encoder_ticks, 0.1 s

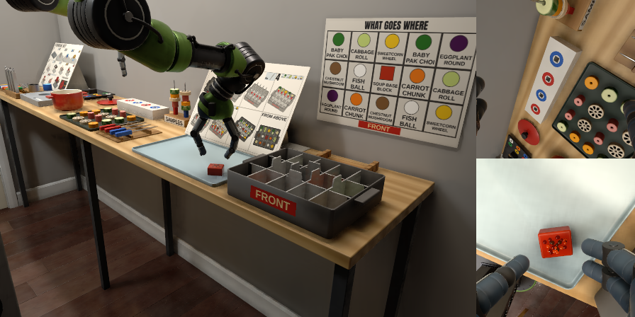R joints 14 0 81 34 -103 58, 418 -244 68, 0 0 -100, 33 -94 0, 50, tips 0 -34 146, 12 33 147, -12 33 147. L joints 5 30 70 -4 -108 -1, 705 293 252, 53 10 -84, -84 -5 -54, 126, tips 0 75 145, 12 -74 147, -12 -74 147. Torso joints 816. Base. Camera -323 -709 369, 83 44 -35, 48 -88 1
2208,2050,2967,2431,873,2709,50,0,-34,146,12,33,147,-12,33,147,2110,2393,2848,2008,821,2039,126,0,75,145,12,-74,147,-12,-74,147,816,0,0,2048

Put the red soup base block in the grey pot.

2207,2055,2942,2425,888,2686,50,0,-34,146,12,33,147,-12,33,147,2110,2393,2847,2008,822,2039,126,0,75,145,12,-74,147,-12,-74,147,816,0,0,2048
